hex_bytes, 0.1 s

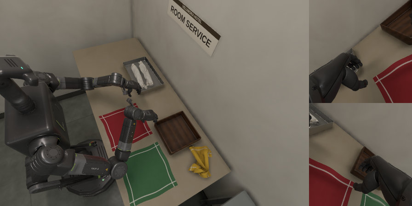R 31 933 500, 3 100 2, 89 -3 45, 48, tips 15 16 125, 21 78 126, 4 79 126, -13 79 122, -28 81 109. L -74 931 707, 3 100 2, -89 4 -46, 47, tips 15 -16 125, 21 -78 125, 4 -78 125, -13 -79 122, -28 -80 110. Base. Camera 1875, 7 82 56, 100 -8 0

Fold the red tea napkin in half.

8018068048008008008128008008008008008008008008008008008008008008008057F080780080080080C8008008008008008008008008008008008008008008007DC7807FE
